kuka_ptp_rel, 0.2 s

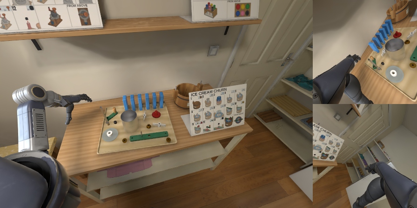R joints 105 84 -58 139 58 -85 43, 357 -400 1280, 26 -33 -91, 89 -29 36, 96, tips 15 -12 123, 21 106 124, 4 106 125, -13 107 122, -28 104 102. L joints 79 47 -36 85 51 -91 -29, 430 534 1105, 0 0 -100, -100 0 0, 96, tips 15 36 106, 21 -130 107, 4 -130 108, -13 -131 105, -31 -124 85. Torso joints 732. Base. Camera 111 23 1597, 69 20 -69, 28 -96 0

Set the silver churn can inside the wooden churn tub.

R: PTP_REL {A1 -0.03, A2 -0.01, A3 -0.05, A4 -0.05, A5 -0.05, A6 0.03, A7 -0.02}
L: PTP_REL {A1 -1.66, A2 -0.90, A3 -0.67, A4 1.51, A5 -1.52, A6 0.55, A7 2.59}
L: SET_thumb({thumb_x -0.4, thumb_y -4.7, thumb_z 3.5})
L: SET_index({index_x 0.1, index_y 4.9, index_z 4.3})
L: SET_middle({middle_x 0.0, middle_y 5.0, middle_z 4.8})
L: SET_ring({ring_x -0.1, ring_y 5.9, ring_z 4.9})
L: SET_little({little_x 2.3, little_y 5.6, little_z 5.5})
